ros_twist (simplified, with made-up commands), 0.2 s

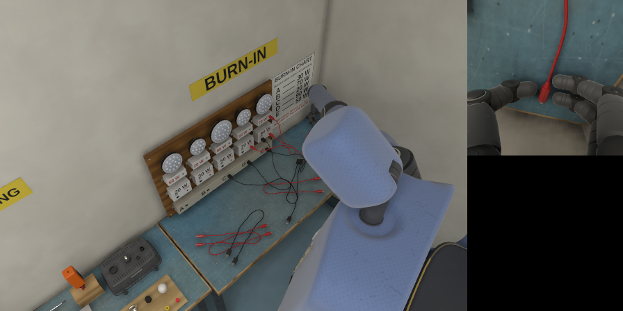R 635 -1062 2, -4 -12 -99, 100 0 -4, 22, tips 0 -24 158, 15 19 158, -15 23 160. Base. Camera 8 395 1424, 47 -50 -73, -78 -61 -8

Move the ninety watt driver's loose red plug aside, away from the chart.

twist: {linear: {x: 0.000, y: 0.000, z: 0.000}, angular: {x: 0.00, y: 0.00, z: 0.00}}
gripper: {position: 0.029}
thumb: {thumb_x: 0.000, thumb_y: 0.000, thumb_z: 0.000}
index: {index_x: 0.000, index_y: 0.008, index_z: 0.005}
middle: {middle_x: 0.000, middle_y: 0.000, middle_z: 0.000}
cmd_vel: {linear: {x: 0.000, y: 0.000}, angular: {z: 0.00}}
